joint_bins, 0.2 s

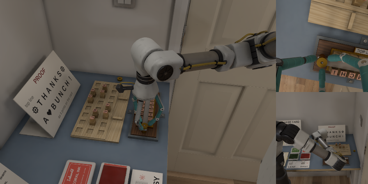R joints 16 52 -44 128 48 -98 141, 382 -259 64, -2 -2 -100, 9 -100 2, 29, tips 0 -21 199, 18 11 200, -18 11 199. Torso joints 488. Base. Camera 138 265 691, 36 -68 -64, -86 -50 5

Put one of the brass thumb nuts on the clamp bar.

139 136 114 129 132 136 48 43 128 128 128 128 128 128 127 128 128 128 128 128 128
